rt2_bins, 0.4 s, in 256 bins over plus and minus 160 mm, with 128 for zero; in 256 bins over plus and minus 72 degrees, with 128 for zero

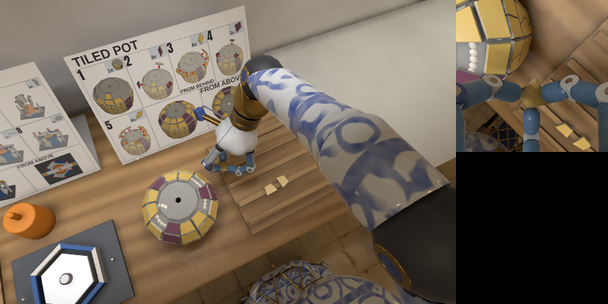R 550 123 116, -16 34 -93, 11 -93 -36, 22, tips 0 -20 133, 16 9 132, -16 9 133. Base. Camera 357 241 713, 34 -22 -91, -44 -90 5

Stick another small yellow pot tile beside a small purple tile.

0 122 166 145 120 155 74 242 128 128 128 128 128 128 127 127 127 128 128 128
